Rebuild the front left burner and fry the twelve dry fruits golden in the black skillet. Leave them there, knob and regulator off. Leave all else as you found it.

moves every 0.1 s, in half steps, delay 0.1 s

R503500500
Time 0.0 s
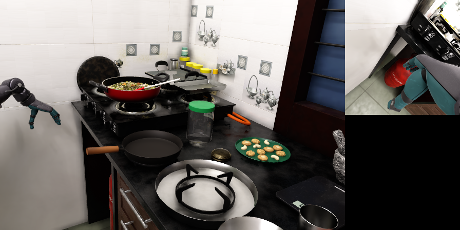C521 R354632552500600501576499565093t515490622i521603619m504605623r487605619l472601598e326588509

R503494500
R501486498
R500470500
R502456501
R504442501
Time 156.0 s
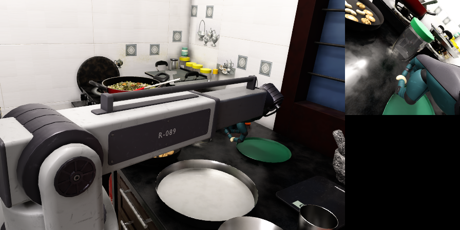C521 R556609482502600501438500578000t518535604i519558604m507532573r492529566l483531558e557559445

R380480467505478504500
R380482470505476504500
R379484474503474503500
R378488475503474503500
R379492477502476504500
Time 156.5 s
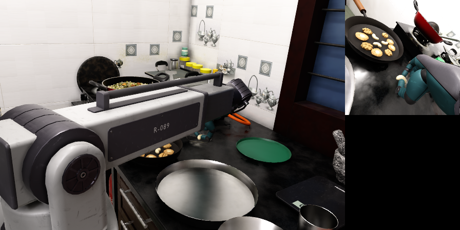C521 R523605474500600505422497563000t518535604i519558604m507532573r492529566l483531558e532556438

R380498479502476504500
R378504481500474506500
R377508480500474506500
R381512481500476506500
R390516480499478507500
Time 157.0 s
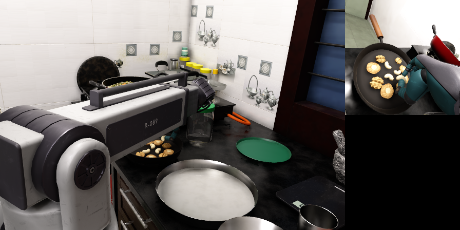C521 R491607469496600505411494544000t518535604i519558604m507532573r492529566l483531558e507557436

R405522483498480506500
R428524485498484506500
R453520490499490504500
R477514496
R493510499500498503500t499502498i500498499
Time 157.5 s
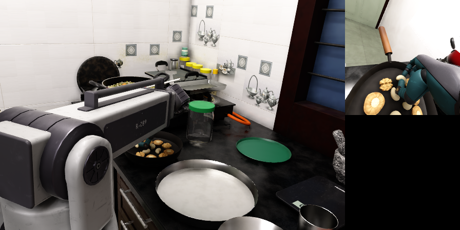C521 R473612466493600503406492533000t518535604i519558604m507532573r492529566l483531558e495562435

Rt501500500i500501500r500500501
Rt500499500r500500501
Rr500500499
Rt500498500i500501500r500500499
Rt500498500
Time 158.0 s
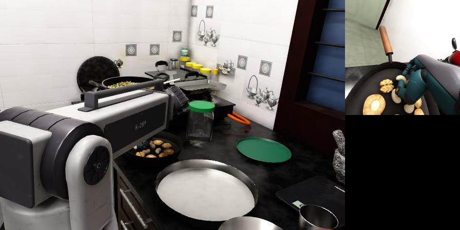C521 R473612466492600503406491533000t518533605i519560604m507532573r492528567l483530558e495563436

Rt500495500i499505501m500500501r500500501
Rt500494500i499507501m500501507r499501504l499501504
Rt500496500m499502509r499501506l500500505
Rm499503509r500502505l500499506
Rm499503506r500502505l500501507
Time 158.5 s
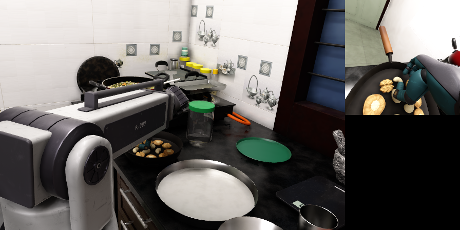C521 R473612466492600503406491533009t518528604i518568605m506535583r492530573l482530564e495563436

Rt499500499m500501503r500501503
Rm500501503r500501503l500502504
Rr500500502
Rl500501502
hold
Rl500500502
R503496500
R504490498500502500500
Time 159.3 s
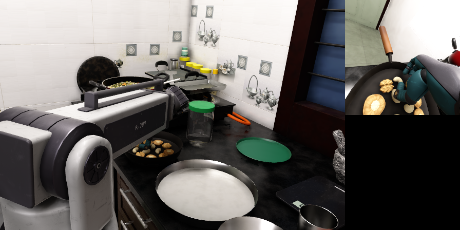C521 R473612466492600503406491533009t517528604i518568605m506536587r492531578l482532570e495563436

R510482501500506500500
R520478502497512500500
R533476502496520502500
R544476504494528500500
R555478503494536500500
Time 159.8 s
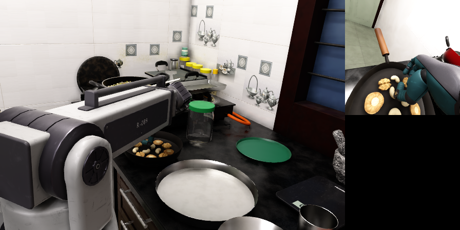C521 R478607466492600502410492543009t517528604i518568605m506536587r492531578l482532571e499558433

R567484503493544502500
R575488502492548503500
R579490500490550502500
R579490498490552502500
R579492495492552503500
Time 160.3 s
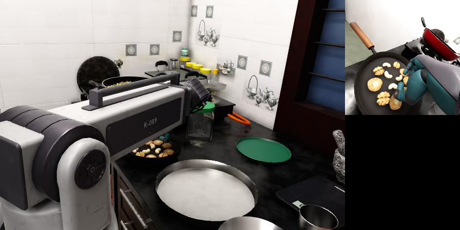C521 R498603467489599498440495580009t517528604i518568605m506536587r492531578l482532571e510555427

R578492494493550502500
R579492492493550502500
R579492489493552505500
R580492488493552505500
R580492485495550503500
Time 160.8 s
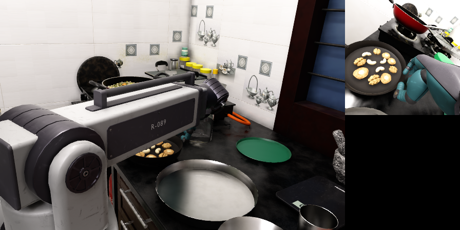C521 R516601465483599498478499597009t517528604i518568605m506536587r492531578l482532571e519553420

R578492484495550503500
R577492479495552503500
R576492477496550502500
R578494475497550503500
R576494474497550503500
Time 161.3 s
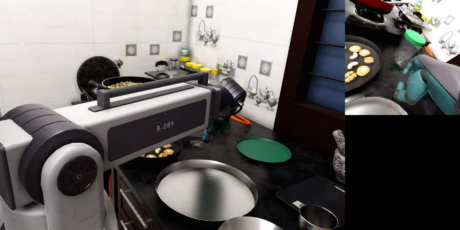C521 R538599459479598503528503596009t517528604i518568605m506536587r492531578l482532571e527551413

R575494472499550504500
R575494470500550503500
R574494467502550501500
R574494464502550501500
R571496461502550501500
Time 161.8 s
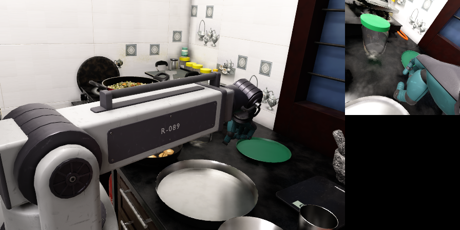C521 R555597453479597512564504577009t517528604i518568605m506536587r492531578l482532571e533549406

R570496460503550500500
R569496457504550501500
R569496454506550500500
R568496453506548500500
R565496450507548498500
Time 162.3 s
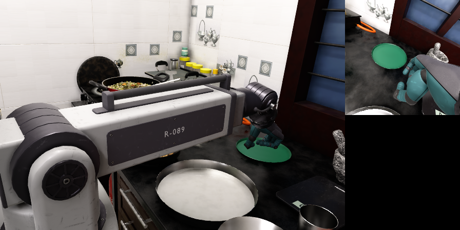C521 R574596442485596525591503542009t517528604i518568605m506536587r492531578l482532571e538549400

R562498448508548499500
R560498446510548498500
R560498444510548498500
R559498442508546497500
R554500441511546496500
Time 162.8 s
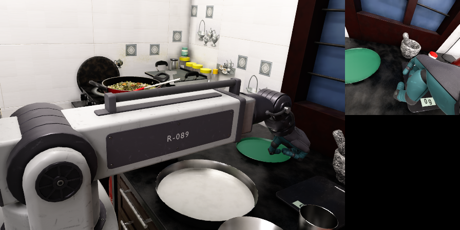C521 R592595427501592538600501496009t517528604i518568605m506536587r492531578l482532571e542550393

R554500438512546495500
R550502437512546495500
R548502436512546495500
R545502436512544495500
R545500436512542495500
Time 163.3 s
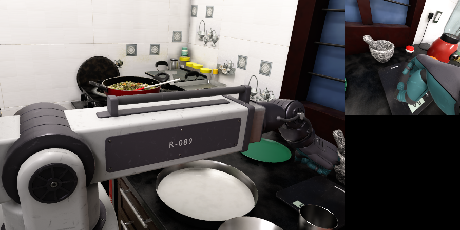C521 R604594413519587545592500460009t517528604i518568605m506536587r492531578l482532571e546553386

R537500442512538495500
R529500451510532495500
R522502463505524497500
R515502476504516498500
R509502487501508498500
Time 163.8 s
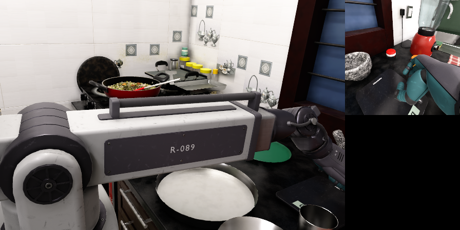C521 R613594400535582546577502436009t517528604i518568605m506536587r492531578l482532571e549554383

R505500494
R501500498500502500500
hold
R502502501500500500500
Rt500500501i499501502m500501501
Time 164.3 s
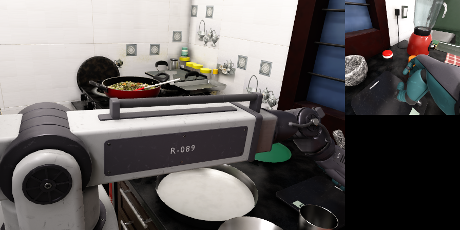C521 R613594399537581545575502434009t517528604i518568605m506536587r492531578l482532571e549555382

R503500500t501494507i499509509m499505508r499501506l500501501
Rt502482515i499521514m498525528r498510524l499505514
Rt500474516i503530511m498544533r496538541l494523530
Rt498471510i502522505m499554524r495563534l491548531
Rt497480503i503510500m500539509r498556516l492560512
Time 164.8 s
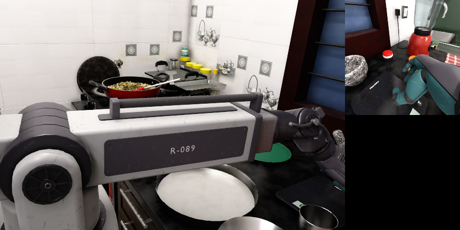C521 R614594399537581545575502434062t518506620i518595621m504570619r488554614l478546595e549555382

Rt498489501i502506499m500522501r501536500l495541499
Rt499495500i502504499m500512500r501516497l500520494
Rt499498500l500508496
Rm500504500r500503499l500505498 B499501500
B498503499
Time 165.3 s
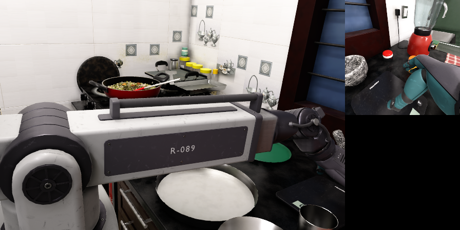C521 R613594399537581545575502434093t515490622i521604619m504604623r487604620l472599599e549555383

R500500500 B495507499
Rl500501500 B492511498
B489514498
B486518497
B483521496
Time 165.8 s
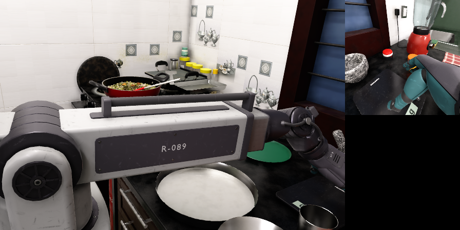C521 R608594400537581545575502434093t515490622i521604619m504605623r487605620l471602598e542555385

B481525495
B479528495
B476531495
B474534494
B472537494
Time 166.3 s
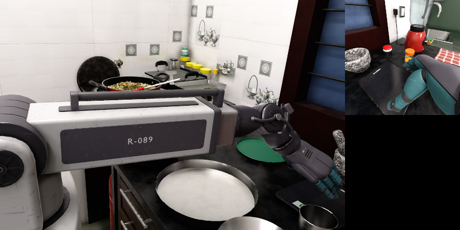C521 R592594404538581544574502433093t515490622i521604619m504605623r487605620l471602598e525555390

B470540493
B468542493
B467544492
B465545492
B464547492
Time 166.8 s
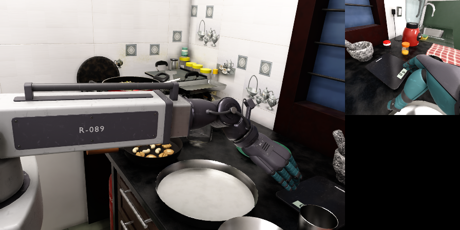C521 R569594411539581543572502431093t515490622i521604619m504605623r487605620l471602598e501555399

B463549492
B462551491
B461551491
B461551491
B461551491
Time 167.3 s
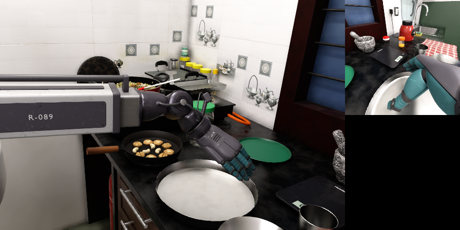C521 R541594420541581542570502428093t515490622i521604619m504605623r487605620l471602598e472555410

B461551491
B460552491
B461551492
B462550492
B463549492
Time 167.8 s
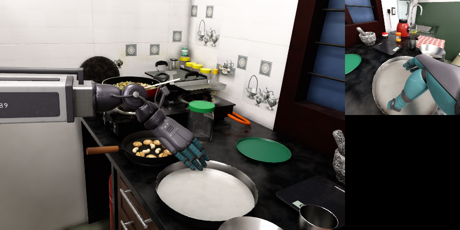C521 R512594430542581541567502426093t515490622i521604619m504605623r487605620l471602598e444555422

B464548491
B465546492
B466544492
B468542493
B470539493
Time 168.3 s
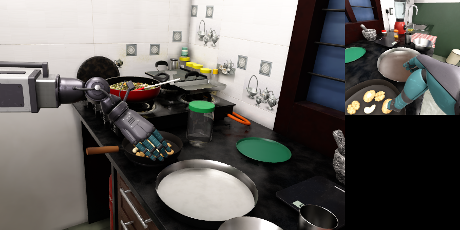C521 R486594440543581539565502424093t515490622i521604619m504605623r487605620l471602598e418555434

B472537494
B474534494
B476532495
B478528495
B481525495
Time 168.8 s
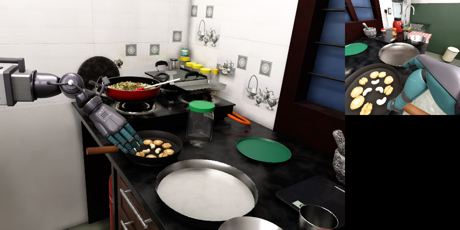C521 R466594448544581538563502423093t515490622i521604619m504605623r487605620l471602598e400555443

B484522496
B486519497
B488515498
B491510498
B494507499
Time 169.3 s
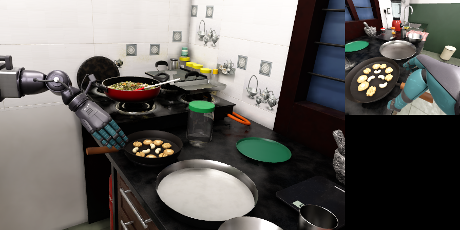C521 R457594452544581538563502422093t515490622i521604619m504605623r487605620l471602598e390555448

hold
hold
hold
hold
hold
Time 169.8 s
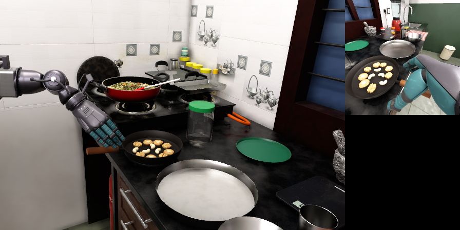C521 R456594453544581538563502422093t515490622i521604619m504605623r487605620l471602598e389555448

R503508497t500503500i500498501m500498500r500498500l500498501
R505516494500502500500t500506500i500495502m500494500r500494500l501496502
R509528492t500509500i500492503m500491500r500491500l501494503
R511536491500502500500t500510500i500491503m500490500r500490500l500494503
R509540492500502500500t500511500i500490502m500490500r500490500l500495503
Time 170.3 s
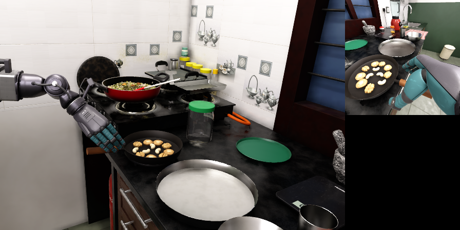C521 R457599451545581537562502421082t515499622i521595621m504596623r487596620l472595602e391559448

R504540495t500511500i500490502m500489500r500490500l500494503
R501536498t500510500i500489501m500489500r500490500l500493503
R501532498t500508500i500489500m500489500r500489500l500491503
R501524498t500506500i500490500r500490500l501491503
R501516498t500505500i500498500m500495500r500496500l501491502
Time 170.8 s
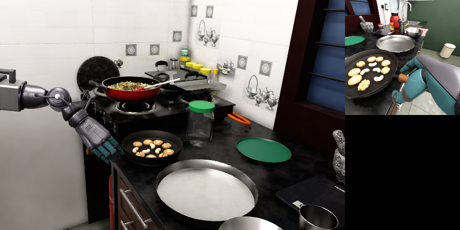C521 R458608451545581537561502421050t515513622i521578623m504579623r487579620l472584606e391566447

R502508501t500505500i500497500m500496500r500497500l500495501
Rt500499499i500496499m500497499l500497501
Rt501513497i500487499m500493499
R501500498t500499500i500498500m500497500r500497500
Rt500499500i500498500m500496500r500494500l500496501
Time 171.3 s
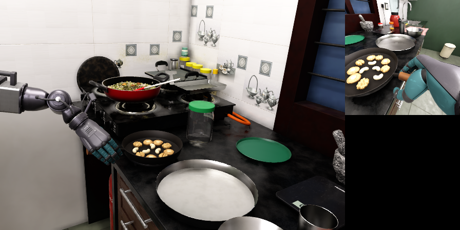C521 R458609451545581537561502421036t516521621i521571623m504572623r487575620l472578607e391567447

Rt499499501i500503500m500496500r500494500l500495501
Rt500504500m500495500r500494500l500495500
Rm500496500r500494500l500496500
Rt500505500i500502500m500496500r500494500l500496500
Rt500504500i500502500m500495500r500494500l500494500
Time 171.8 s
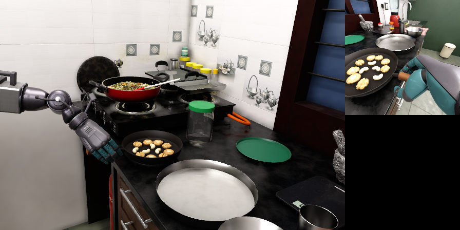C521 R458609451545581537561502421031t515523622i521573623m504566623r488565620l472570608e391567447

Rt500504500r500494500l500494500
Rt500504500i500501500m500496500r500494500l500495500
Rt500504500i500501500m500495500r500494500l500495500
Rt499504500i500501500r500494499l500496500
Rt499504500i500501500m500495500r500494499l500495500
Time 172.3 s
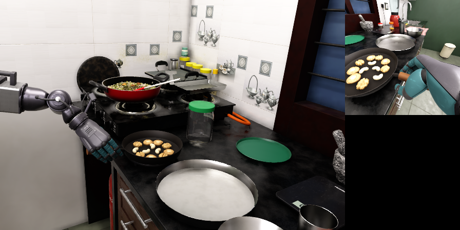C521 R458609451545581537561502421023t515529622i521575623m504559623r487556620l472562608e391567447

Rt500504500i500501500m500495500l500495500
Rt500504500i500501500m500495500l501495499
Rt500504500m499500500l501495499
Rt500504500
Rt500504500m500501499l500499500
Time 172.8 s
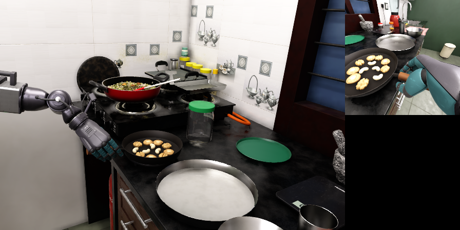C521 R458609451545581537561502421016t515535622i521576623m503556623r487552619l473554607e391567447

Rt500504500
Rt500504500
Rt500504500l500499500
Rt500504500m500501500
Rt500503499i500499500m501500500r500504501l500504501
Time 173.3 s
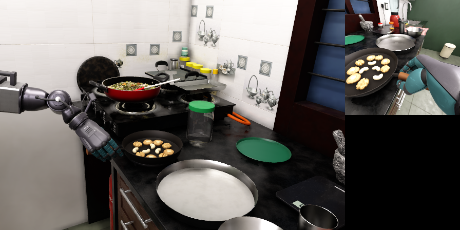C521 R458609451545581537561502421010t515541622i521576623m504557622r487552619l472554607e391567447

Rt502515493i499491500m500496499r500509500l500509501
Rt504525486i499485498m500492497
Rt502517492i500491499m500495498r500505500
Rt503517491i500493498m501494497l501499499
R501498498500502500500t504520488i500491498m501493497
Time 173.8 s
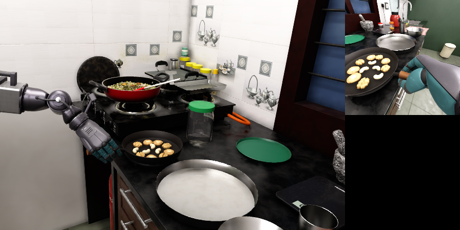C521 R458609451545581537561502421000t515547620i521569622m504555622r487561619l472562608e392567447

Rt504523486i500488497m501492496l500501500
Rt504524486i500488498m500491496r500499500l500501500
Rt505527483i499485497m500489495
R500496500500500500500t505527482l500499500
R500494500t506529481i499483496r500499500
R501492498t507531479i500482495m502490495
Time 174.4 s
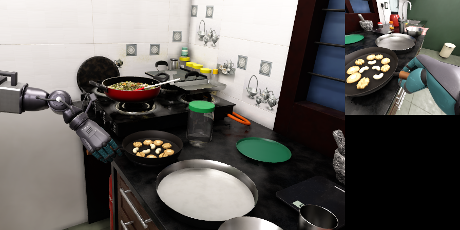C521 R458609451544582537561503421000t515548619i520568622m503553621r487560619l472561608e392567448

R501486498500500500500t507532478i500481494m502489494l500499500
R500478497t507532477i500480494
R498468499t507533476l500499500
R500462500m502489494
R502462501
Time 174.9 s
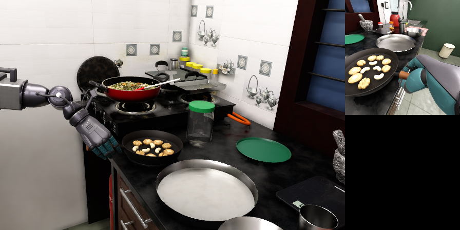C521 R458605451543583536561503421000t514548619i520569622m502552621r487559619l472560608e392562448

R500460497
R500468497t508533477i500479494m503490495l501499500
R500476497
R500488500
hold
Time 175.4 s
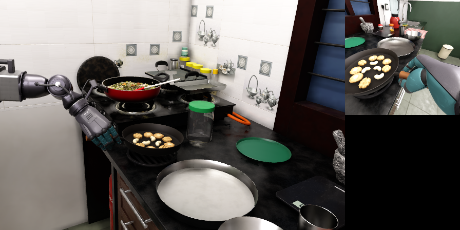C521 R458598451542583536561503421000t514548619i519569622m502552621r487559619l473559608e392557448

R498494499t508532477m503489494l500501500
hold
hold
hold
Rt507532477l500499500
R500494500
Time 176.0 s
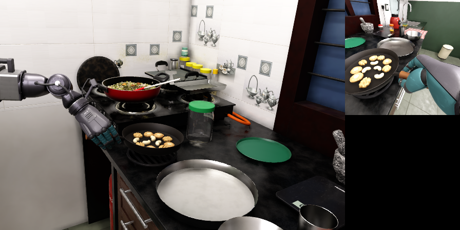C521 R458598451542583536561503421000t514548619i519569622m502552621r487559619l473560608e392557448

hold
R500494500504500493500
hold
Rl500501500
hold
R498488499
R497478500
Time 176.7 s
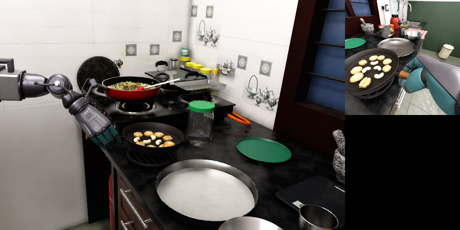C521 R458598451543582537561503421000t514548619i519569622m502552621r487559619l473560608e392556448

R497462503504500490500t507532478l500499500
R498450506
R494436510504498490500
R492422515
R491412522505498491500
